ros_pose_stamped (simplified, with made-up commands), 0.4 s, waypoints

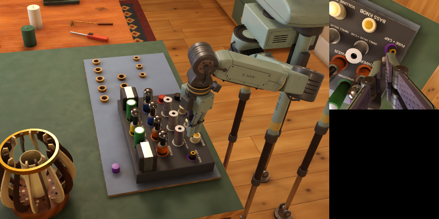R 550 346 171, 0 -1 -100, -41 91 0, 5. Base. Camera 881 1125 952, -22 -73 -65, -97 24 6
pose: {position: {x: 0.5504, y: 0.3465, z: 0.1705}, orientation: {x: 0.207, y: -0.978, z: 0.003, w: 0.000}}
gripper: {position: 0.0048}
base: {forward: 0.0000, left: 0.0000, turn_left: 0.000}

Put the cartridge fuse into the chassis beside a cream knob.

pose: {position: {x: 0.5478, y: 0.3670, z: 0.1318}, orientation: {x: 0.215, y: -0.977, z: -0.001, w: -0.002}}
gripper: {position: 0.0002}
base: {forward: -0.0002, left: -0.0001, turn_left: 0.000}
